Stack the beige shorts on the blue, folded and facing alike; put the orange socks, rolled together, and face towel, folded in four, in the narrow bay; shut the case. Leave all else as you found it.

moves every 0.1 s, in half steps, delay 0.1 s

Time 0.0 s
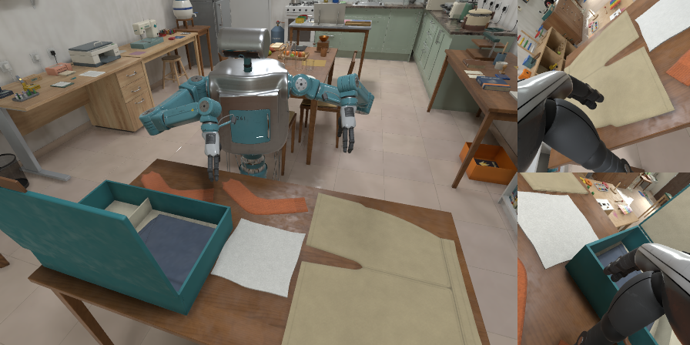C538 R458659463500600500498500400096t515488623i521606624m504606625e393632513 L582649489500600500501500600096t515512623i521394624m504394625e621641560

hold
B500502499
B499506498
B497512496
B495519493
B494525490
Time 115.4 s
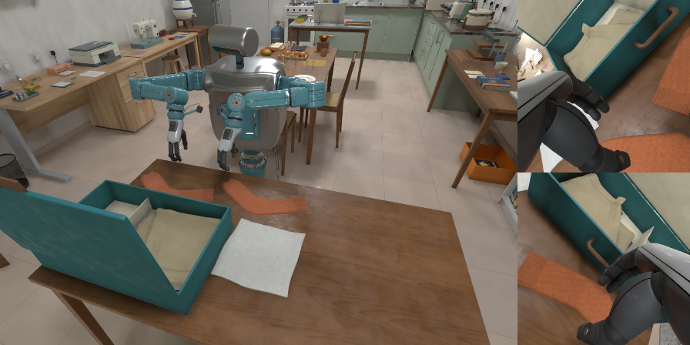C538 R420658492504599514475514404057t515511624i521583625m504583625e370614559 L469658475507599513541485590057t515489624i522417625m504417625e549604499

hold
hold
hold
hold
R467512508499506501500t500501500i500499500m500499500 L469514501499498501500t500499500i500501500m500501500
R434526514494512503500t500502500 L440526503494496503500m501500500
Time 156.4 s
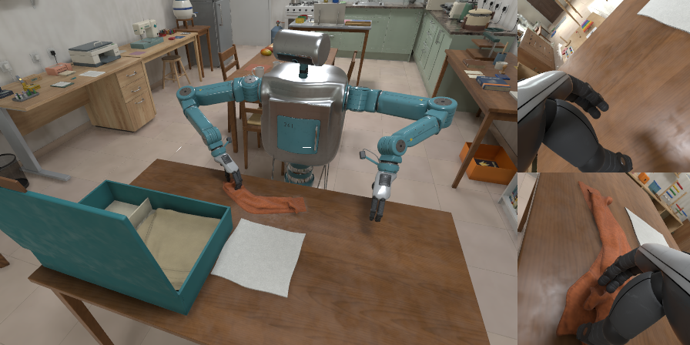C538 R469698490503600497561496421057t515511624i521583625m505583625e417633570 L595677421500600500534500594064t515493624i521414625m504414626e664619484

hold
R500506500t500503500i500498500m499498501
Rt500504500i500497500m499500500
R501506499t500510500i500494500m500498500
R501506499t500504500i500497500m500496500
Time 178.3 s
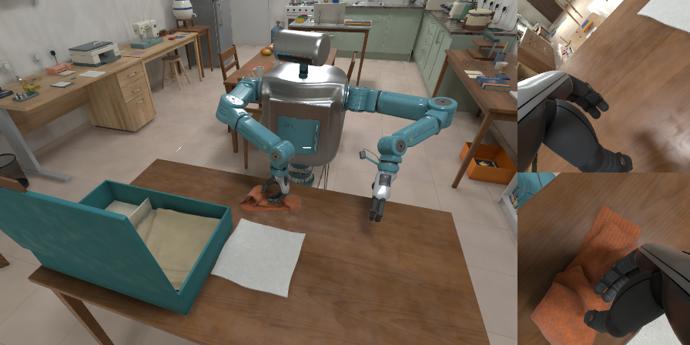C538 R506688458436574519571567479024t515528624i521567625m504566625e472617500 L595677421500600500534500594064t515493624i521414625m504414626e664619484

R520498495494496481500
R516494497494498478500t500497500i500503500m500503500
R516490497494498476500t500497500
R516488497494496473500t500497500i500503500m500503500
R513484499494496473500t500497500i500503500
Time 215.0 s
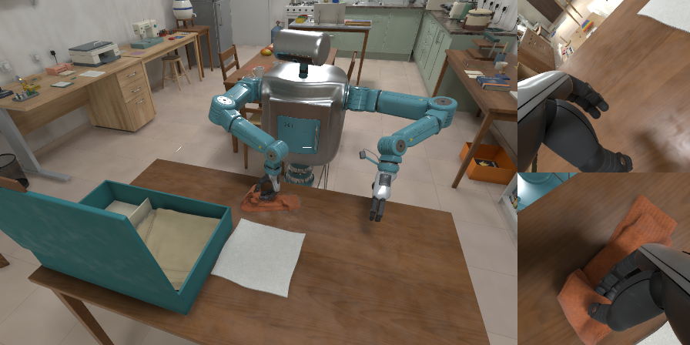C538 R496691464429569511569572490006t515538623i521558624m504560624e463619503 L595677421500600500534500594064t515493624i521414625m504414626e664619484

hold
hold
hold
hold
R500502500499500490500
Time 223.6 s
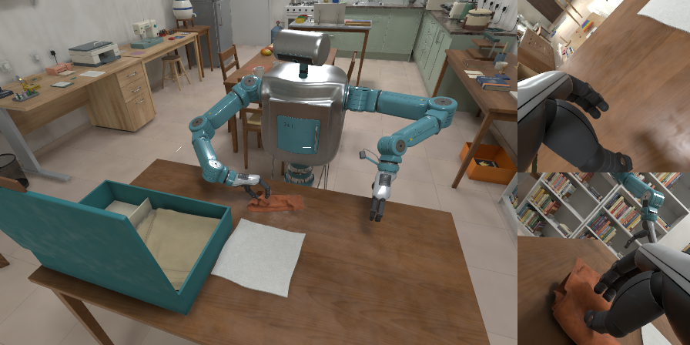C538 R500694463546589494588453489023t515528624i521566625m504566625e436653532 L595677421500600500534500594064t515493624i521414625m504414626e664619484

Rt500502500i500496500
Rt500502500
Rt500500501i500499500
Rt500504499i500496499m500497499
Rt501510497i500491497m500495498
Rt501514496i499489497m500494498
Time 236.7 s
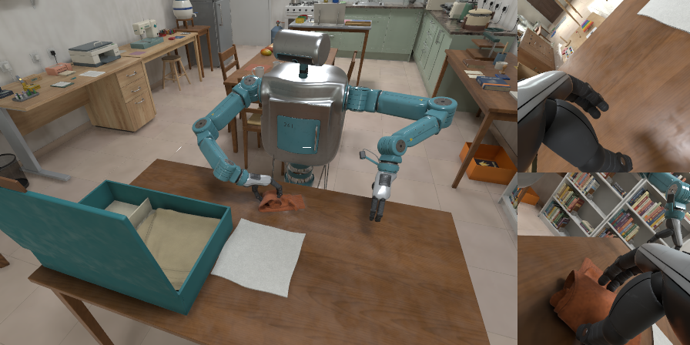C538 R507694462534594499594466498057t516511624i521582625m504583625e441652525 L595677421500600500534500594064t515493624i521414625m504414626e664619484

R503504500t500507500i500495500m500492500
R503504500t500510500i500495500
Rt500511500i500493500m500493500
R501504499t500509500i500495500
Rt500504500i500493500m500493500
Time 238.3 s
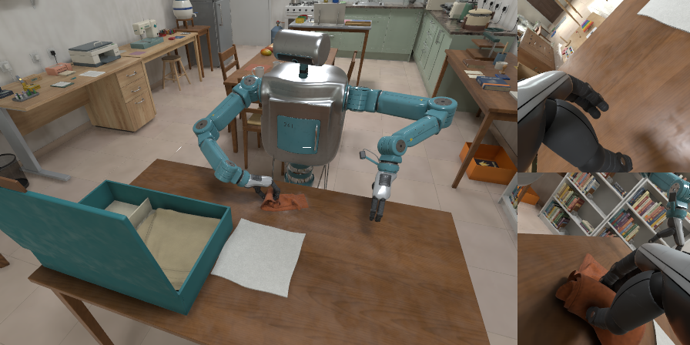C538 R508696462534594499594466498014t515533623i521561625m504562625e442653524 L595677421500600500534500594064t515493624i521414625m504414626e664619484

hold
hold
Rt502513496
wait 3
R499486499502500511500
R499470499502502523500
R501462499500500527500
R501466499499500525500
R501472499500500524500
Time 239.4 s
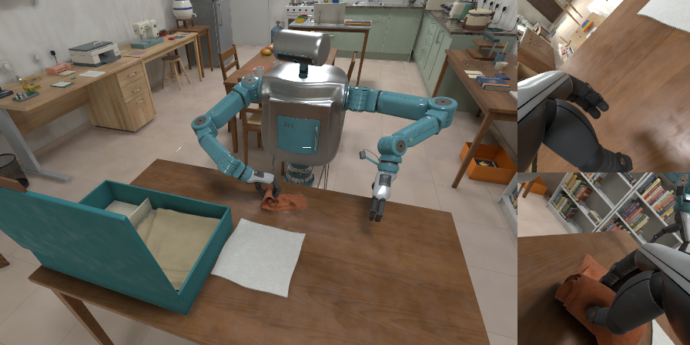C538 R508691462522597500597478497014t515533624i521561625m504561625e441647522 L595677421500600500534500594064t515493624i521414625m504414626e664619484

R501478499502500526500i500491497m500495498
R504486502501500531500e513454475
R506490500500500535500t501514496e520452471
R506494500501498537500e526456469
R507494499501498537500
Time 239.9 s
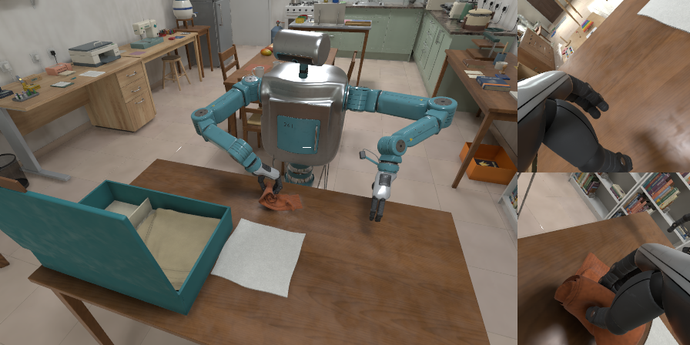C538 R507686462496600500600504497013t515532624i521560624m504561625e443636516 L595677421500600500534500594064t515493624i521414625m504414626e664619484

R507496499501500537500
R506496500500500535500m501495499
R506498500500500535500
R506500500501498537500
R506500500501498537500t501515495i499492498m500495498
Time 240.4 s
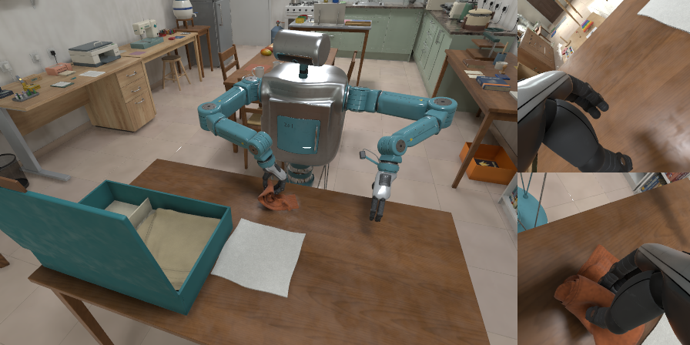C538 R508685462464593501593536498013t515532624i521559624m504560625e452627509 L595677421500600500534500594064t515493624i521414625m504414626e664619484

R506500500501500537500
R504502499498500534500e551474478
R506506500498498531500i500492497
R506510500500498530500
R508514500501500528500
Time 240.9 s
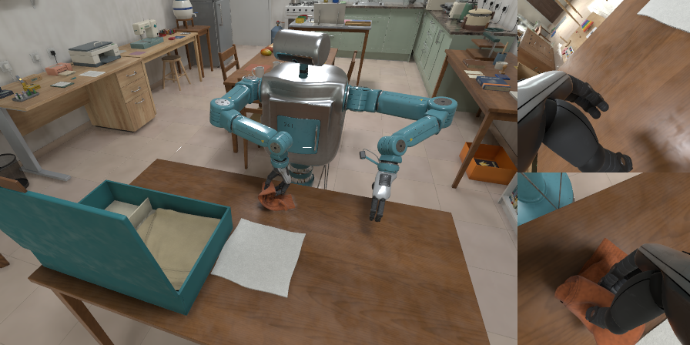C538 R508685462437578501578563499012t515532624i521559625m504560625e465620502 L595677421500600500534500594064t515493624i521414625m504414626e664619484

R510514499500500530500
R511514501499498525500
R517516501500498508500e526524493
R524516500500500492500e504532499
R534516499501500483500e499536501
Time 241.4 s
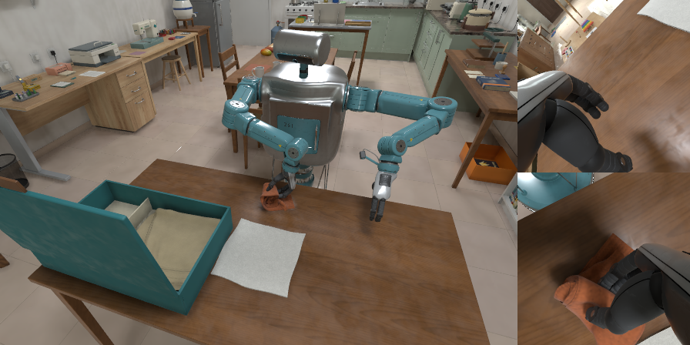C538 R510688462423563501563577500012t515532624i521558624m504559625e477622499 L595677421500600500534500594064t515493624i521414625m504414626e664619484

R538514500499500482500e503536500
R527510500e503526500
R510504499
hold
hold
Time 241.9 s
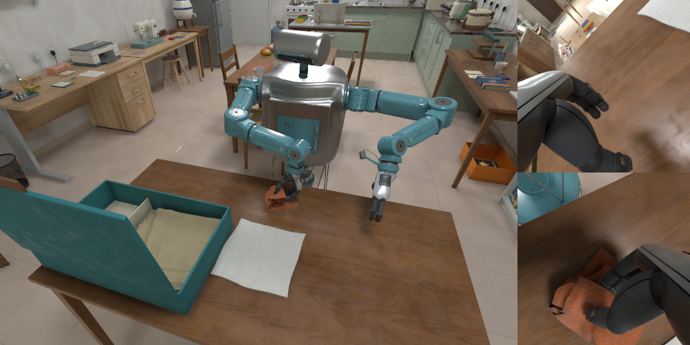C538 R517691462430571501571570500012t515532624i521558624m504559625e477629499 L595677421500600500534500594064t515493624i521414625m504414626e664619484

hold
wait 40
R506502500500500494500
R508504500499500490500
R510504499499500490500
R510504499499500490500
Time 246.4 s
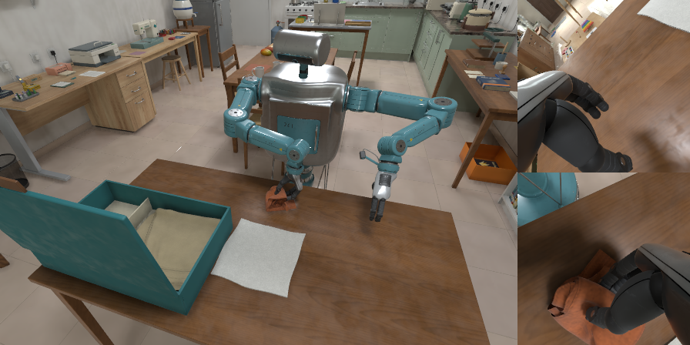C538 R518692462432574501574568499012t515532624i521558624m504559625e476630499 L595677421500600500534500594064t515493624i521414625m504414626e664619484

hold
hold
R501500501
hold
R500500500
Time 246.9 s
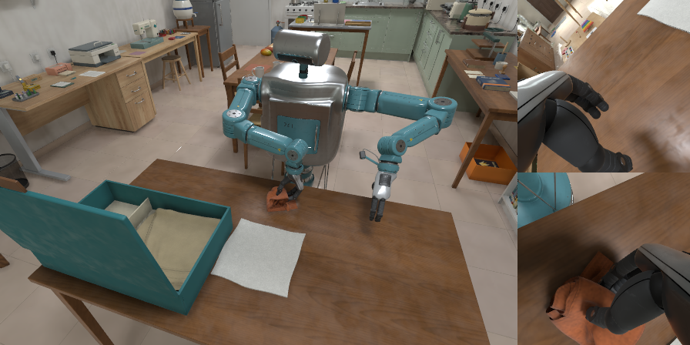C538 R520692462436577501577564499012t515532624i521559624m504559625e475631499 L595677421500600500534500594064t515493624i521414625m504414626e664619484

hold
R500500500500500494500
R500500500499500487500
R500500500501500483500t501514496i499493498
R503500500501498480500t501513496
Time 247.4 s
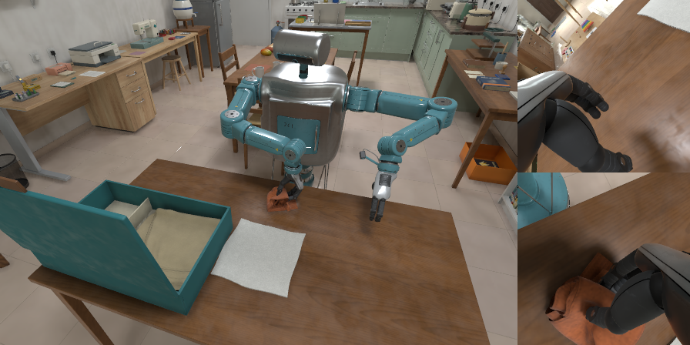C538 R520693462440580501580560499012t515533624i521559624m504560625e473631500 L595677421500600500534500594064t515493624i521414625m504414626e664619484

R506500500501498480500t501512497i499494498m500496499
R504498499501500480500t500506498i500497499m500499499
R506498500499500482500t500498500i500504500m500504500
R506498500499500482500t500495501i500506501m500505500
R508500500500500479500t500495500i500506500m500505500
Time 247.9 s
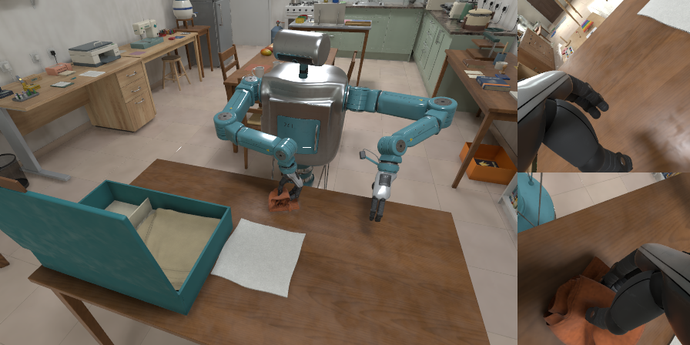C538 R522693462455589500589545500017t515531624i521563625m504563625e467634502 L595677421500600500534500594064t515493624i521414625m504414626e664619484

R513498499500500476500t500494500i500506500m500506500
R517498501501500475500t500495500
R521498500501500475500t500494500i500503500m500504500
R523496498501500475500t500494500i500503500m500503500
R521496500500500476500t500494500i500503500m500503500
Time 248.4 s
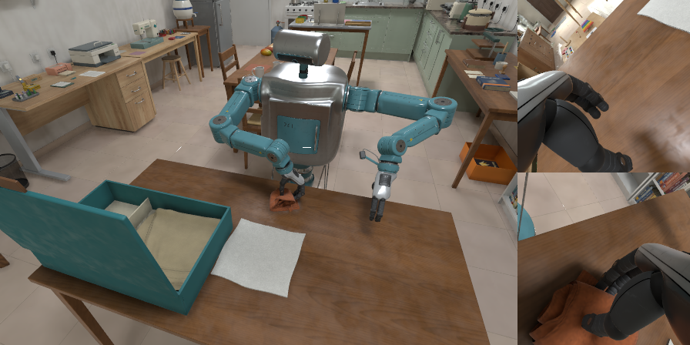C538 R527692462475597500597525500034t515522624i521570625m504571626e462639505 L595677421500600500534500594064t515493624i521414625m504414626e664619484

R520498501500502476500t500495500i500504500m500504500e487516509
R520500501501500477500
R518498499500500479500t500497499i500504500m500503500
R516498499498500480500
R514500501499500482500t500498500i500503500m500503500
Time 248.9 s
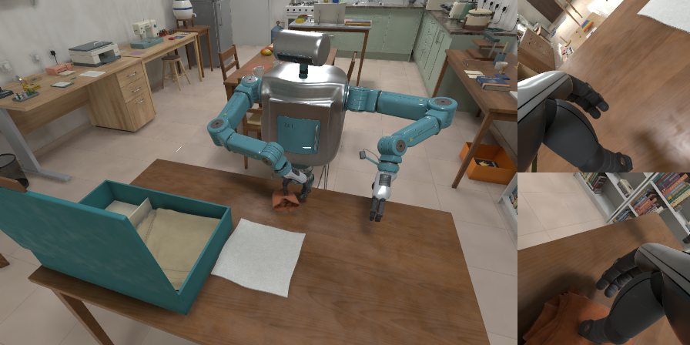C538 R533692462495600500600505499046t515514624i521576625m504575626e460644507 L595677421500600500534500594064t515493624i521414625m504414626e664619484

R514500501501500480500t500499500
R514500501501500480500t500499500i500502500m500503500
R513500499501500483500
R511502501501500486500t501499500i500502500m500502500
R511504501501500486500i500502500
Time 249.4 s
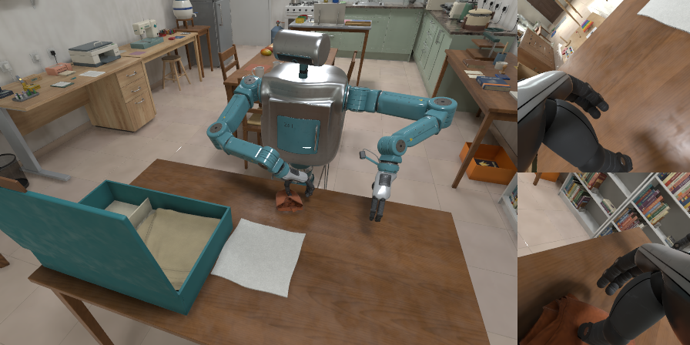C538 R537691462512599500599488499052t515512624i521579625m504579626e459650510 L595677421500600500534500594064t515493624i521414625m504414626e664619484

R507504499499500490500
R504502499t500501501
R503502500500500497500t500502501
hold
R500502500t500503500
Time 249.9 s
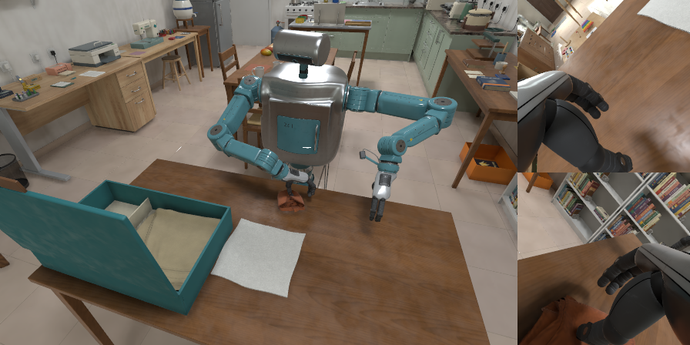C538 R539692462518598500598482499054t515511625i521580625m504580626e459652511 L595677421500600500534500594064t515493624i521414625m504414626e664619484

Rt500503500
Rt500503500
Rt500503500
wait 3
R503488500500500497500t500500499i500502500m500502500
R506474500500500494500t500499499m500503500
R504466499500500494500t500497500i500503500m500503500
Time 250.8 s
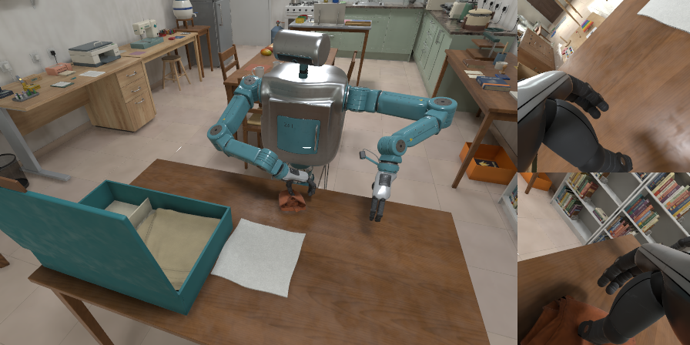C538 R539690462519598500598481499053t515514624i521581625m504581626e459652511 L595677421500600500534500594064t515493624i521414625m504414626e664619484

R503468500500500494500t500497500
R500468500499500493500t500496500i500503500m500503500
R499470501499500493500i500502500m500502500
R490472501500500492500t500496500i500504500m500504500
R480472499500500492500t500498501i500502500m500501500e481490509
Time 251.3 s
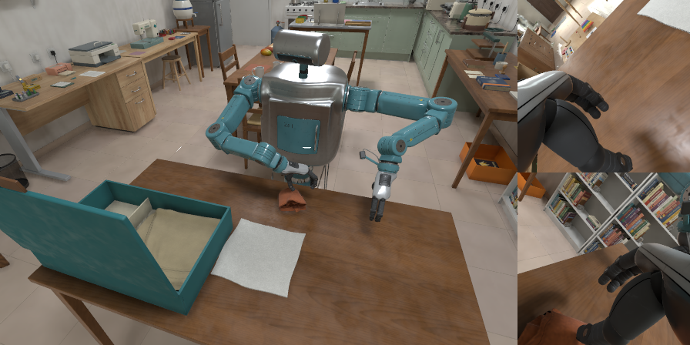C538 R539681462525597500597475499061t515509624i521585625m504585626e457651511 L595677421500600500534500594064t515493624i521414625m504414626e664619484

R462474500500500492500t500496501i500504500m500504500
R448474499500500492500t500498500i500502500m500502500
R434476498502500490500t500496500i500503500m500504500
R432478497500500492500i500502500
R455486498500500494500
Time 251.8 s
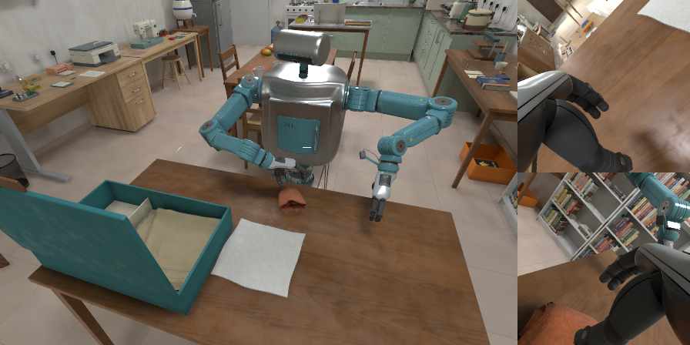C538 R527674461533595500595467499070t515504625i521589626m504589626e450650515 L595677421500600500534500594064t515493624i521414625m504414626e664619484

hold
R500500500
hold
hold
R500500500
R506504497
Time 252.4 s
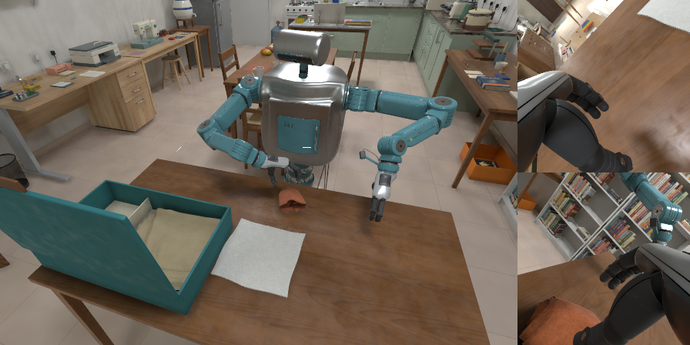C538 R523673461534594500594466499073t515503625i521590626m504591626e448650517 L595677421500600500534500594064t515493624i521414625m504414626e664619484

R516514494499498501500t501505500i500496500m500498499
R523522493500498503500t501500500i500501500m501500500
R523524493500498503500t500504500i500497500m500498500
R519524494500498503500t500501500i500499500m500498500
R513526494498498504500t500503500i500498500m500499500
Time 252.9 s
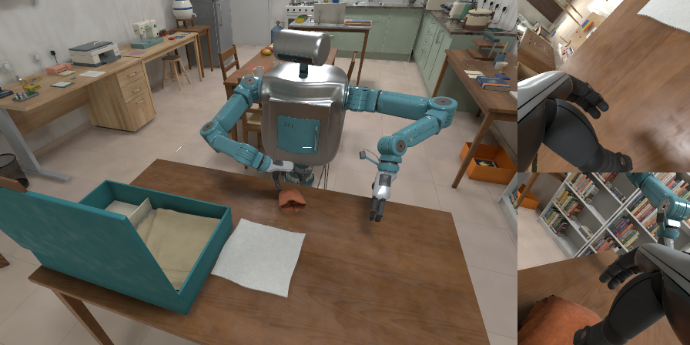C538 R528678460533595500595467501068t515505625i521588626m504589625e451651515 L595677421500600500534500594064t515493624i521414625m504414626e664619484

R510526496t500509500i500494500m500496500
R506526497t500501500i500499500m500499500
R503526500t500498500i500502500
R501528501i500503500m500501500e501506501
R501528501m500501500
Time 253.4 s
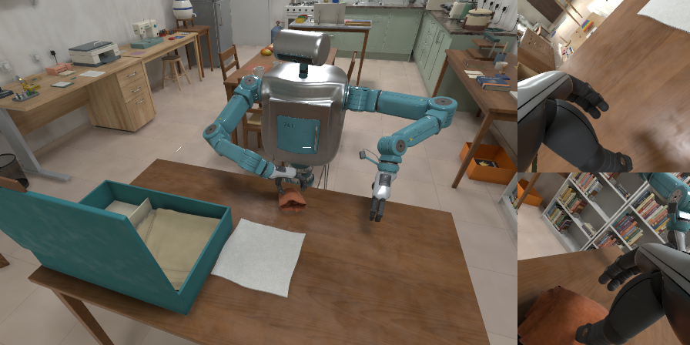C538 R530684459531595500595469501064t515508625i521587626m504587625e454653515 L595677421500600500534500594064t515493624i521414625m504414626e664619484

R500528500
R500530500
R500530500
R500522500
R500512500
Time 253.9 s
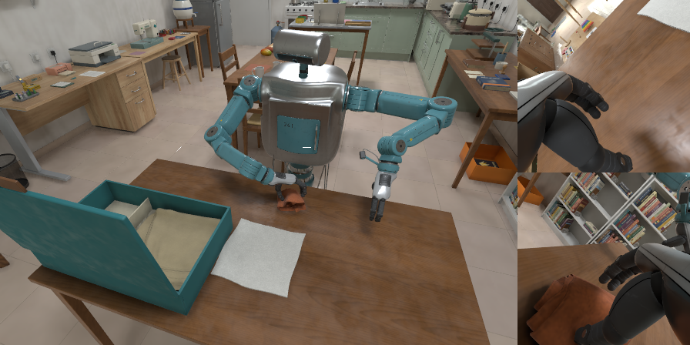C538 R530692459531595500595469501066t515507625i521587626m504587625e455656516 L595677421500600500534500594064t515493624i521414625m504414626e664619484

hold
Rt499499499
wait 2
R501502499t500503500i500498500m500497500
R503504500t500504501i500499500m500499500
R503504500t500510500i500495500m500497500
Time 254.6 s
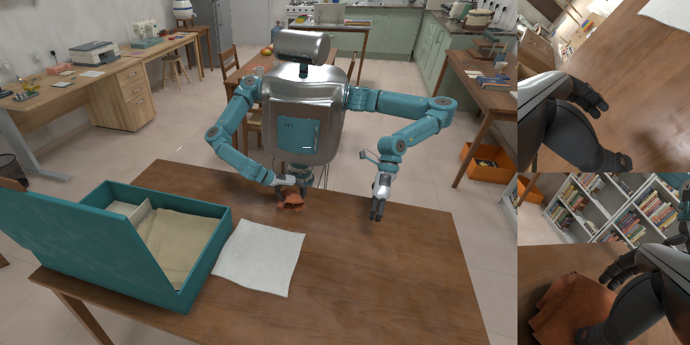C538 R530693459531595500595469501064t515507624i521586626m504586625e455657516 L595677421500600500534500594064t515493624i521414625m504414626e664619484

R503504500t500505500i500496500m500496500
R501504499t500504500i500496500m500495500
R500504500t500504500i500495500m500495500
R500504500m500495500
R501504499t500504500i500493500m500493500
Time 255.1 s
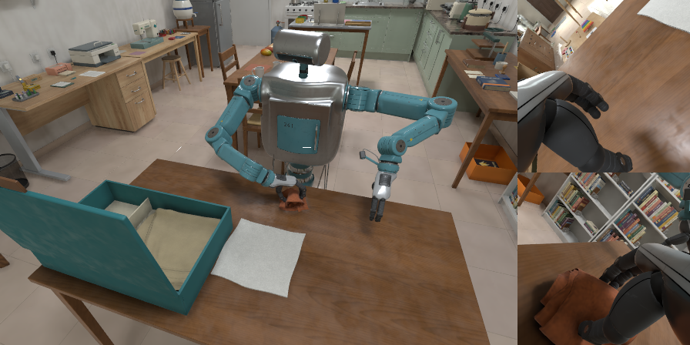C538 R530694459531595500595469501050t515515624i521580626m504580625e456657516 L595677421500600500534500594064t515493624i521414625m504414626e664619484

R503504500503500500500t500503500
Rt500506500i500494500m500495500
R500504500t500509500i500494500m500495500
R501504499t500506500i500494500m500495500
Rt500505500i500494500m500495500
